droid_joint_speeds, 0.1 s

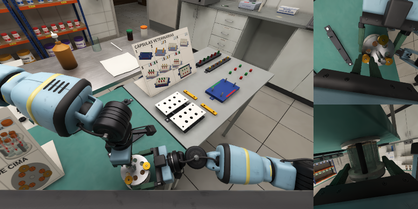R joints 53 35 -83 113 -72 23 -67, 272 72 61, -13 96 -25, -99 -14 0, 93. L joints 111 29 -113 130 -96 70 -166, 302 97 102, 0 -1 -100, -100 -6 0, 21. Torso joints 498. Base. Head 0 47. Camera 120 0 562, 68 0 -73, 0 -100 0

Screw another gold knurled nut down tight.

[-0.01, -0.01, 0.00, -0.01, 0.01, 0.00, -0.01, 0.24, -0.10, 0.02, 0.09, -0.02, -0.01, 0.09, 1.52, 0.68, 0.002, 0.000, 0.000, 0.00, 0.00, 0.00]
